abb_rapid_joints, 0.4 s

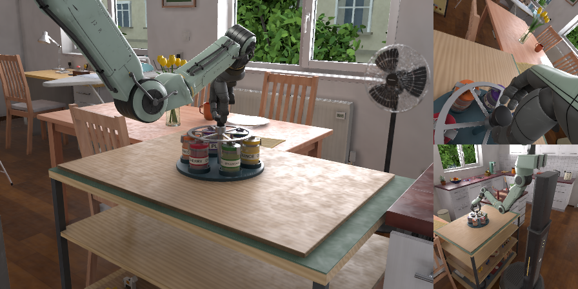R joints 5 28 90 32 -97 -53, 672 61 180, 0 -1 -100, 54 84 -1, 43, tips 19 25 148, 30 87 150, 8 87 150, -13 49 80. Torso joints 772. Base. Camera -305 -811 457, 71 65 -27, 67 -74 1
MoveAbsJ [5.3,27.9,89.9,32.0,-97.1,-52.5], vmax, fine, tool0;
g_MoveTo 43.1;
Set_thumb [19.3,25.1,148.3];
Set_index [30.3,87.4,149.9];
Set_middle [8.0,87.1,149.8];
Set_ring [-13.3,48.6,79.6];
Set_torso [771.9];
Set_base [0.0,0.0,0.0];

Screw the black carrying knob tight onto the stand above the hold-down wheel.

MoveAbsJ [5.9,37.5,72.8,39.3,-108.6,-80.7], vmax, fine, tool0;
g_MoveTo 33.7;
Set_thumb [19.4,30.1,148.3];
Set_index [30.3,82.5,149.9];
Set_middle [8.0,82.1,149.8];
Set_ring [-13.3,48.6,79.4];
Set_base [0.1,0.0,0.0];
